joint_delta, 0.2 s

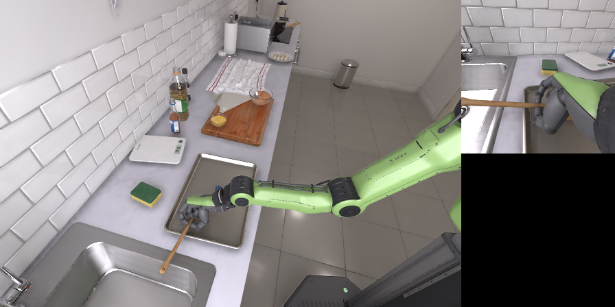R joints 26 1 69 -47 46, 684 -148 19, 31 42 -85, 81 -58 1, 0, tips 16 35 106, 23 54 108, 6 45 62, -10 43 55. Torso joints 786. Camera 578 220 698, -1 -72 -69, -100 -4 6

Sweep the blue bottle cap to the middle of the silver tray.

R494510508497506500t503508496i498491494m500500500r500500501
